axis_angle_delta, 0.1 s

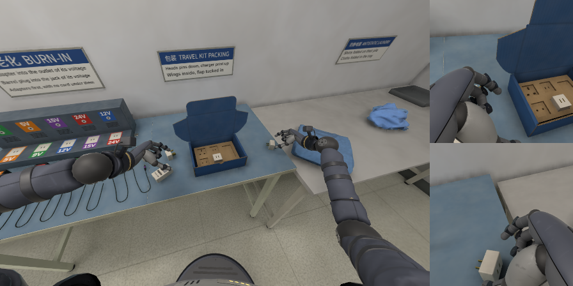R 671 -311 55, 22 67 -71, 97 -25 6, 45, tips 15 5 124, 15 87 125, 6 44 74, -10 40 66, -22 39 59. L 455 185 169, 19 -64 -75, -96 -28 0, 51, tips 15 -2 124, 15 -91 126, 6 -44 74, -10 -40 66, -21 -39 60. Head 1 46. Camera 131 2 587, 70 2 -72, 3 -100 0

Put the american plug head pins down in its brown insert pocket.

right position: 0.2 1.0 -2.1; rotation: -0.90 -0.40 -0.16 0.1; gripper: 3.8; thumb: 0.0 0.4 0.0; index: 0.0 -0.6 0.0; middle: 0.0 0.0 -0.1; ring: 0.0 0.0 0.0; little: 0.0 0.0 0.0
left position: 0.0 0.0 0.0; gripper: 5.0; thumb: 0.0 0.0 0.1; index: 0.0 0.0 0.0; middle: 0.0 0.0 0.0; ring: 0.0 0.0 0.0; little: 0.0 0.0 0.0
